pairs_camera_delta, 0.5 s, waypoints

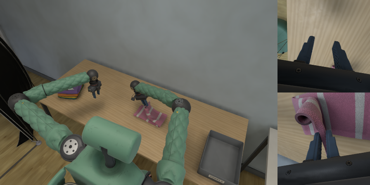R 65 107 1626, 44 79 43, -76 8 65, 11. L -347 20 1537, -1 71 70, 48 -61 63, 38. Base. Camera 1332, 1 -72 -70

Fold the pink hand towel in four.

R: position x=-37 y=+32 z=+58 rotation rx=-2.2 ry=+2.5 rz=-2.9 grip=-6 | L: position x=+0 y=+0 z=+0 | base forward=+0 left=+0 turn_left=+0.0
